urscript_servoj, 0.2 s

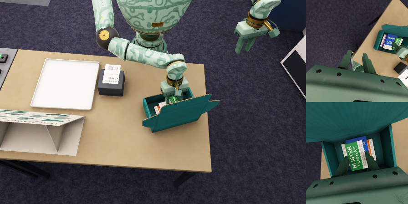R joints 65 7 -76 73 71 -95 86, 549 -2 870, 31 3 -95, 11 -99 0, 48. L joints 116 57 -105 113 125 -101 92, 463 277 1088, 14 2 -99, 10 -99 0, 34. Torso joints 363. Base. Camera 971 -241 1745, -44 15 -88, 20 98 6
servoj([1.1330, 0.1255, -1.3343, 1.2781, 1.2418, -1.6562, 1.5085]) # right
rq_move(143) # right
servoj([2.0196, 0.9994, -1.8319, 1.9669, 2.1766, -1.7618, 1.5976]) # left
rq_move(176) # left
set_torso([0.363])
set_base([0.000, 0.000, 0.0000])

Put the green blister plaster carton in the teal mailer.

servoj([1.1224, 0.1268, -1.3357, 1.2655, 1.2229, -1.6257, 1.4907]) # right
rq_move(164) # right
servoj([2.0190, 1.0002, -1.8315, 1.9665, 2.1767, -1.7610, 1.5960]) # left
set_base([0.000, 0.000, 0.0005])
